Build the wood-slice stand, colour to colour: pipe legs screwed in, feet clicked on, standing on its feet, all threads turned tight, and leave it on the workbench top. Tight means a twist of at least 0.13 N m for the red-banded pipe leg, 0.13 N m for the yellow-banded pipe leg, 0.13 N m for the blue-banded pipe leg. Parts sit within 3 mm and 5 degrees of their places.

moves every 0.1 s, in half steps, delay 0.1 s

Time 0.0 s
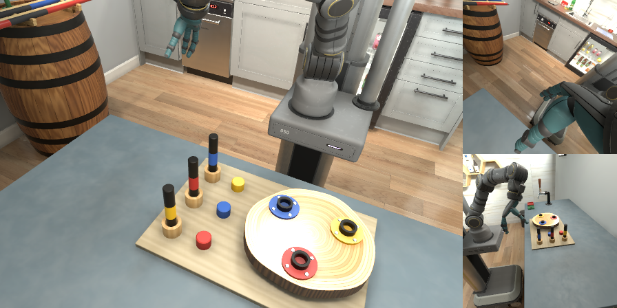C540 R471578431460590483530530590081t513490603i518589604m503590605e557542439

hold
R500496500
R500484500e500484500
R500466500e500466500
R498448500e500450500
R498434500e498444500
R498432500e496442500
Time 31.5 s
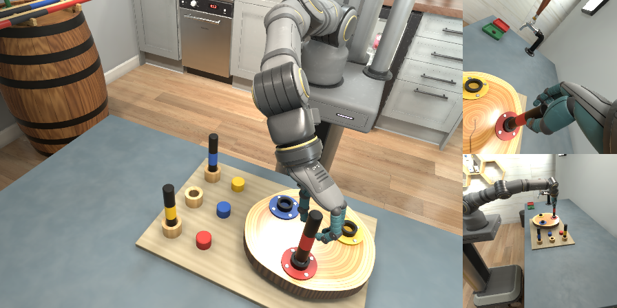C540 R536599326500600500563500422023t513521604i520557605m506556606e535551421

Rt501516496i499493498m499493497
R500498500500506500500t501513496
R500498500500534500500t501513496
R500498500500568500500m500493497e478430546
R500498502500598500500m500494498
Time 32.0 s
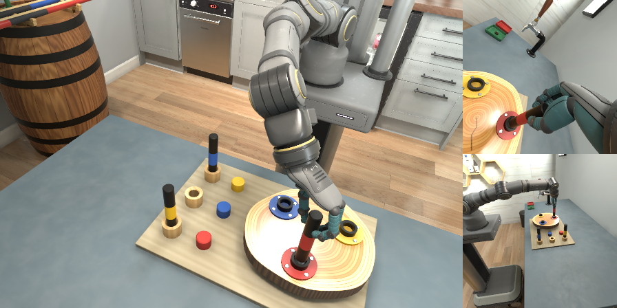C540 R536599326500600500561500421015t513525604i520552605m505552605e535551422

R502500502500616500500t501511497i499496499m500496498
R500502502500624500500t501512497m500495498
R500502502500628500500t502513496i499495499m500494498
R498500502498630500500
R498498502498630500500
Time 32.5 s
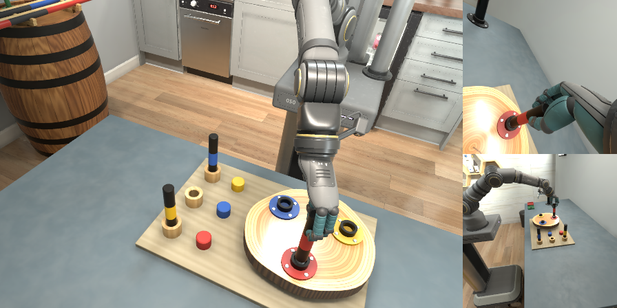C540 R536600326500600501491501400014t511526604i520552605m505553605e543531427

R498498502498630502500i499494498m500492497
R498498500500630502500
R498498500500624504500
R498498500500616502500
R500498502500600502500
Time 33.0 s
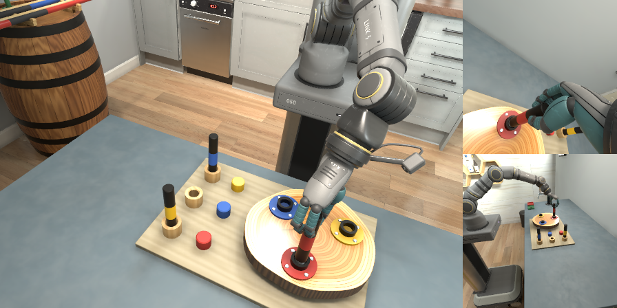C540 R536600326501600500418501443014t513526604i520552605m505553605e564533419

R500498502500568502500
Rm500494498
hold
R500498502500504500500
hold
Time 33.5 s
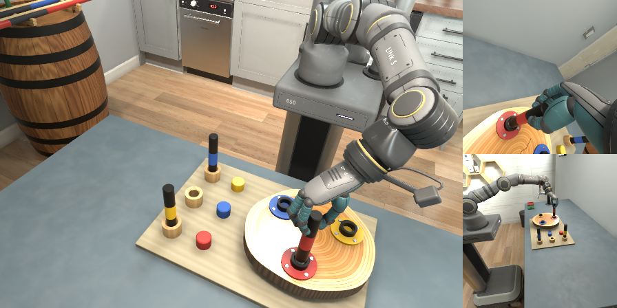C540 R536600326500600500401500485014t513525604i520552605m505553605e568548411

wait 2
Rt501512497
Rt501506499i499497499m500497499
R500498502500494500500t500499500i500501500m500501500
R498498502500470500500
R498498502500440500500t500498500i500502500m500502500e485410540
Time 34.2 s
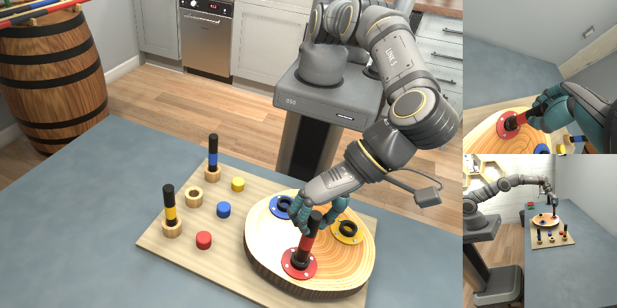C540 R536600326500600500401500486016t513525604i520553605m506553605e568549411

R498498504500412500500t500498500i500502500m500502500
R500500504500392500500t500497500i500503500m500503500
R500500502500380498500t500493500i500507500m500507500
R502500502500374498500i500507500
R500500502500372498500t500496500
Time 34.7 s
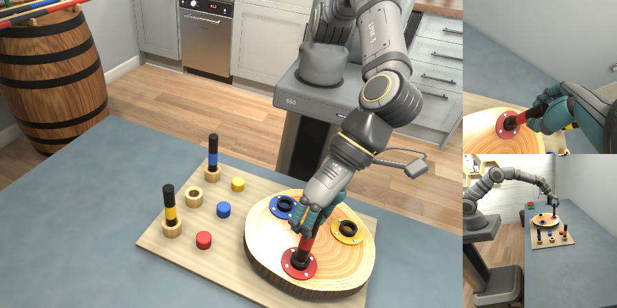C540 R536600326500600501424500435024t513520604i520557605m505558605e562531420

R500498502498370500500
R498496500498370500500
R496494498498370498500
R494492497496374498500t500506500i500496500m500495500
R492492499497378496500t500511500i500490500m500490500
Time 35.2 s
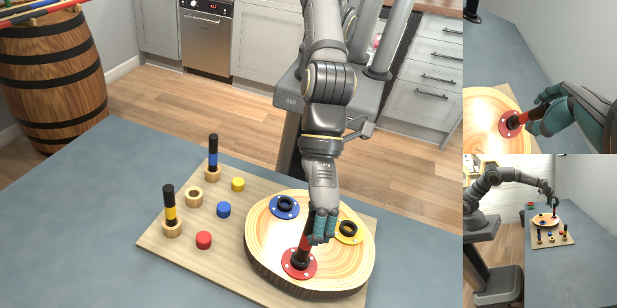C540 R537600327499600502502502400033t513516604i520562605m506562605e541533428

R492496501499392496500t500504500i499499500m500498500
R494500503498424498500i499499500m500499500
R498502504500458498500t500498500i500496500m500496500
Rt500504499i500497500m500496499
Rt501510498i500495499m500495498
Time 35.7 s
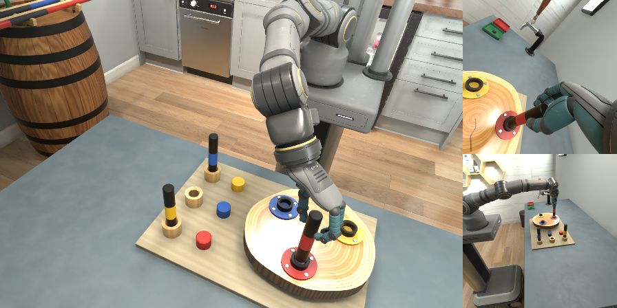C540 R536599326500600500563500422023t513521604i520557605m506556605e535552421

Rt501515496i499494498m499494497
R500500500500508500500t501511498i499496499
R500498498500538500500t500507498m500495498
R500500500500572500500t500508498
R500500500500602500500t500509497
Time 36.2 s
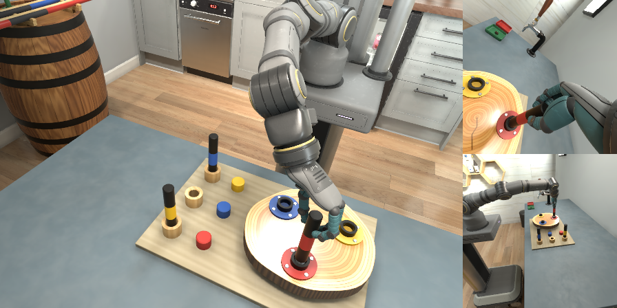C540 R536599326500600500561500421015t513525604i520553605m505553605e535551422

R500502502500618500500t501511497
R500502502500624500500t501512497i500497499m499495499
R498502502498628500500t502513496i500496499m499494498e612420492
R498500502498628500500
R496500501498630500500t503511497
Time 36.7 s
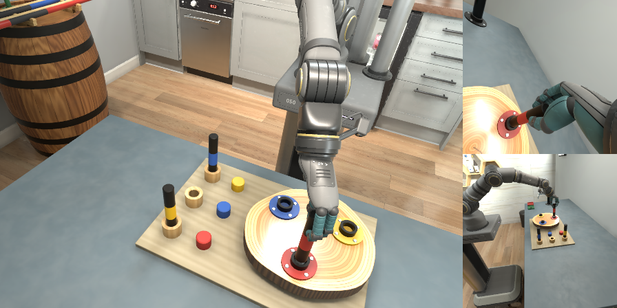C540 R536600327500600501489501401015t511526604i520552605m505554605e544531427

R496498500498630502500
R496498500498630502500
R498498500500624504500
R498498500500614504500t501510497
R498500500500598502500t501512496
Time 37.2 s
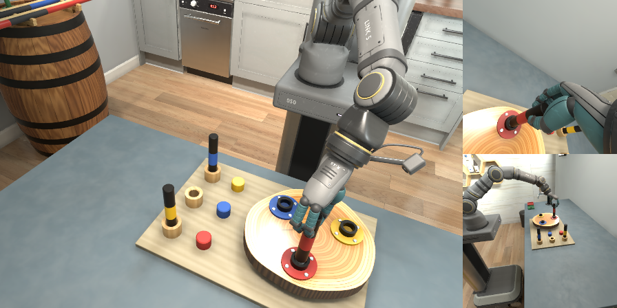C540 R536600326501600500417501445014t513526604i520553605m505553605e564533419

R500500502500566502500
hold
hold
hold
hold
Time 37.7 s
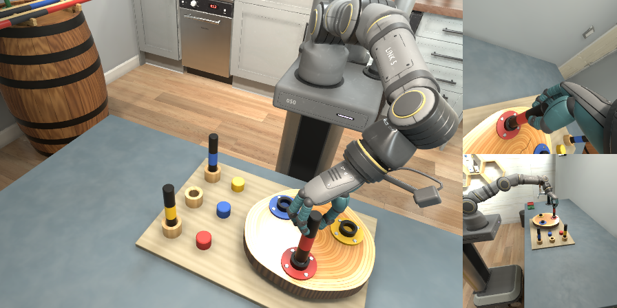C540 R536600326500600500401500486014t513526604i520553605m505553605e568548411

Rt501510497
R498498502500494500500t500505499i499498499m500498499
R496498500500470500500t500499500i500501500m500501500
R496498501500440500500t500499500
R496498501500412498500t500499500i500502500m500502500
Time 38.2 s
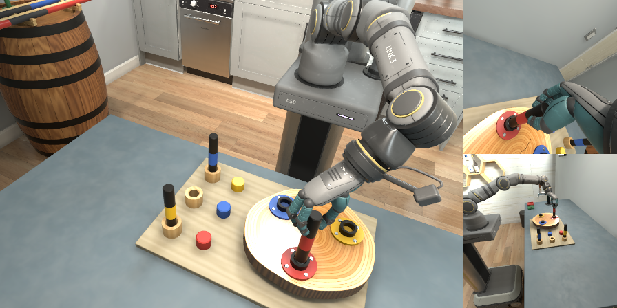C540 R536600326500600500402500479017t513524604i520553605m505554605e568547412

R498500504500392498500t500499500i500503500m500502500
R500500504500380498500t500497500i500504500m500504500
R500500502500374500500t499493500i500507500m500507500e414448556
R502500502498370500500
R500498500498370500500m501504500
